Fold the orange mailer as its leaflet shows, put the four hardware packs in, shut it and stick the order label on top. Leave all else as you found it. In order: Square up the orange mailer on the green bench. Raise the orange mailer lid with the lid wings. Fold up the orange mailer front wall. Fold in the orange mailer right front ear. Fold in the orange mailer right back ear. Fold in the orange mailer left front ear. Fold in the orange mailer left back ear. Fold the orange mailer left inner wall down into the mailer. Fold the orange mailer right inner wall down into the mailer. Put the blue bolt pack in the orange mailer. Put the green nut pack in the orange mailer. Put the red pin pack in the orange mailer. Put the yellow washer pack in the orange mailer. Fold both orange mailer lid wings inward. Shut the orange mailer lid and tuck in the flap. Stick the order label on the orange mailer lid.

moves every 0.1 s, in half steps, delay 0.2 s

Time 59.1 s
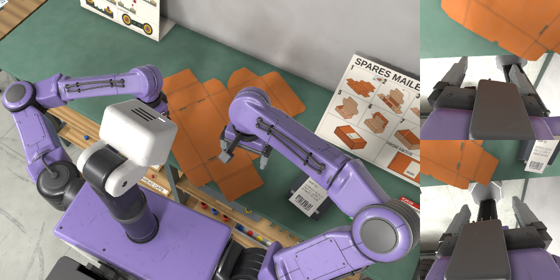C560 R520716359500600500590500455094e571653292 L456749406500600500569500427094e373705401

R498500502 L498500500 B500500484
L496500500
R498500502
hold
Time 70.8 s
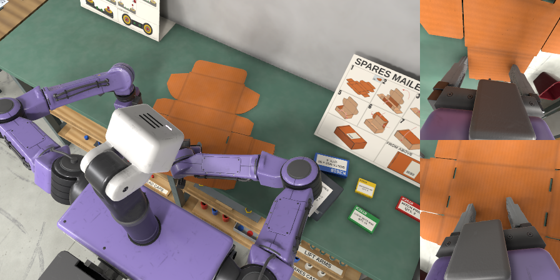C560 R476779403498575566600500503069e552711342 L426781433498600494468493406094e359710390

R502502504 L510460520498494502500
R500492502498502500500 L521438536498486500500
R492490492498506500500 L549436557498478500500
R484492482500510500500 L579446575500472500500e573534563
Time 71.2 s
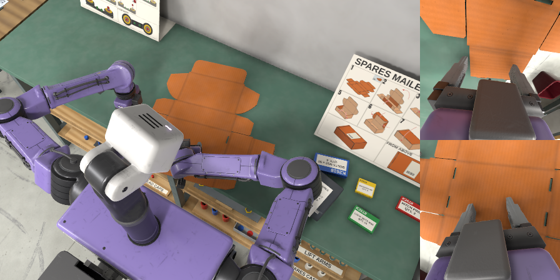C560 R476779403498575566600500503069e552711342 L426779433497600493468493405094e360710390

R482504480500510500500 L607464589500468500500e605544581
R488514486 L625478598500466500500e631548584
R496516494 L633488604500464500500
L637494606500464500500
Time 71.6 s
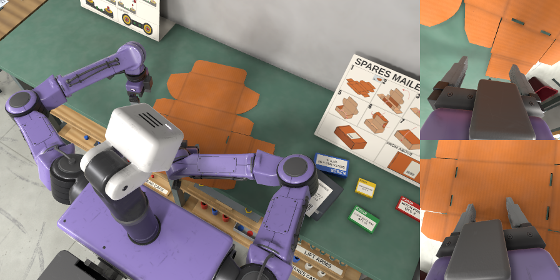C560 R474778401501575566600500498069e550710343 L438769445499600492483492402094e369714398

L633496604502466500500
L625502602502468500500e671504542
L607512595504470500500e660500526
L585522583504474500500e650498514
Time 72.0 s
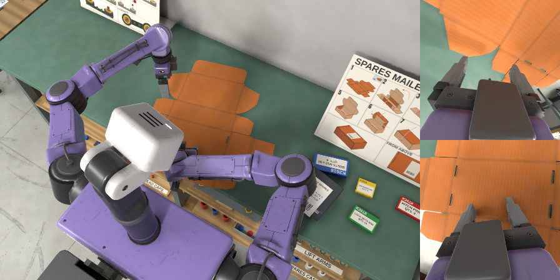C560 R473779401502575566600500497069e549711343 L459768462500600491502491400094e393718410

L555522557e602496503
Le558498501
L510508514502496500500
hold
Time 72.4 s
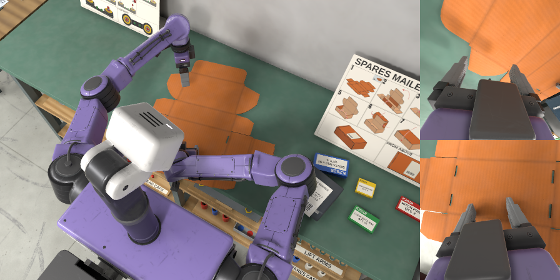C560 R473779401502575566600500497069e549711343 L471770473501600491514491401094e417718413

hold
L500500502
hold
R502510500 L498516502
R502512500 L496544504
R502516502 L496564504
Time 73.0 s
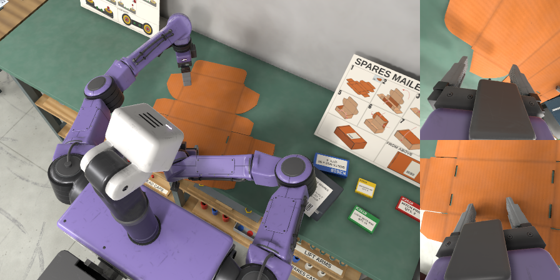C560 R473779401502575566600500497069e549711343 L473771475501600492516492402094e420717413

R502520502 L496564502
L498546500
L500526500
L500514498
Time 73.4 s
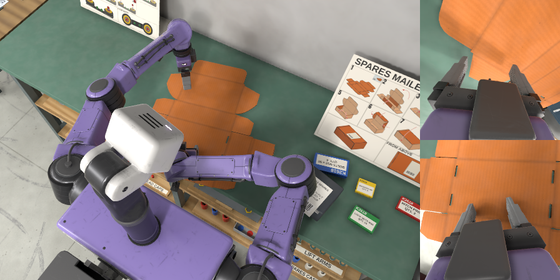C560 R473779401502575567600500497069e549711343 L472778475501600492516492402094e421720413

L500506494
L500506488
L500506484
L500504486
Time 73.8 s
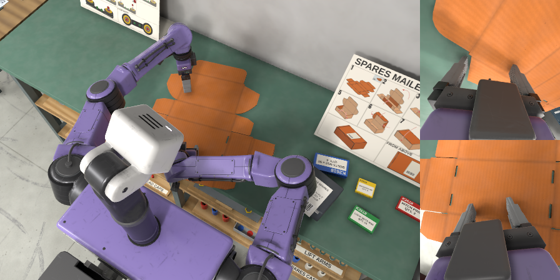C560 R473779401502574567600500497069e549711343 L472781475501600492516492402094e420721413

R502522504 L502504488
hold
hold
hold
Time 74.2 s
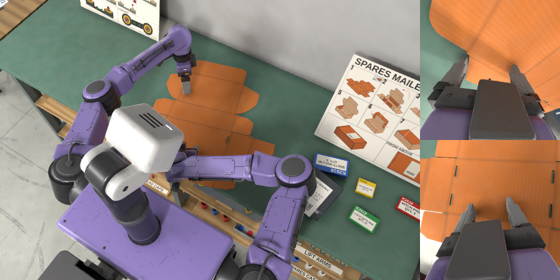C560 R473779401502575567600500497069e549711343 L472781473501600494516494401094e417721413

L504496492
L504486492e500500498
L504472490e498496500
L502458488494500498500e492490502
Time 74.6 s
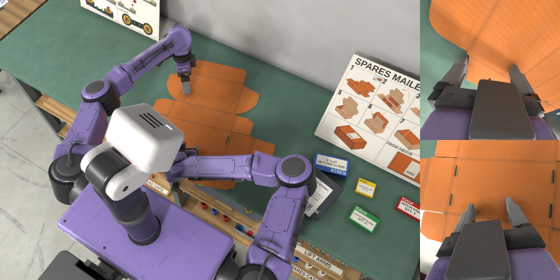C560 R473779401502575566600500498069e549711343 L471781473501600494515494401094e417721413

L500446486e490482506
L500434482492502498500e488476506
L498420476488504498500e488470506
L492406468482508498500e486464504
